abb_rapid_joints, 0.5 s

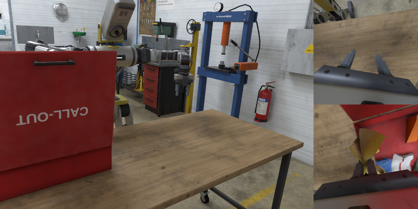R joints 106 52 -111 95 -83 78 40, 484 -275 202, 7 1 -100, 2 -100 0, 12. L joints 100 95 -99 131 90 -91 16, 290 369 193, 0 0 -100, 33 94 0, 59. Torso joints 448. Base. Camera 1470 -650 573, -78 55 -28, 56 83 5
T_ROB_R: MoveAbsJ [106.2,52.4,-110.5,95.5,-83.3,78.5,40.1], vmax, fine, tool0;
T_ROB_R: g_MoveTo 12.1;
T_ROB_L: MoveAbsJ [100.1,95.2,-99.5,130.7,89.6,-90.8,16.2], vmax, fine, tool0;
T_ROB_L: g_MoveTo 59.0;
Set_torso [447.8];
Set_base [0.0,0.0,0.0];

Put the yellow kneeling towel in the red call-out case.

T_ROB_R: MoveAbsJ [102.6,55.9,-111.3,94.3,-84.9,74.5,35.7], vmax, fine, tool0;
T_ROB_R: g_MoveTo 7.3;
Set_base [0.0,-0.1,0.0];
